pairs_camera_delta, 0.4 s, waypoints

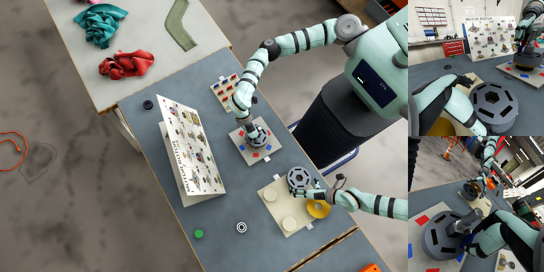R 200 6 1236, 4 33 94, 49 82 -31, 12, tips 13 21 104, 13 55 105, 5 38 53. L 417 204 1219, -19 -30 93, 94 -34 8, 81, tips 13 19 99, 18 -98 99, 3 -98 100. Base. Camera 1279, -4 -34 -94

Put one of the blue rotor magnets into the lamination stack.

R: position x=+1 y=+7 z=+17 grip=-12 thumb thumb_x=+1 thumb_y=+11 thumb_z=-3 index index_x=+2 index_y=-11 index_z=-3 middle middle_x=+0 middle_y=+0 middle_z=+0 | L: position x=+0 y=+0 z=+0 thumb thumb_x=+0 thumb_y=+0 thumb_z=-1 index index_x=+0 index_y=+0 index_z=-1 middle middle_x=+0 middle_y=+0 middle_z=+0 | base forward=+0 left=+0 turn_left=+0.0
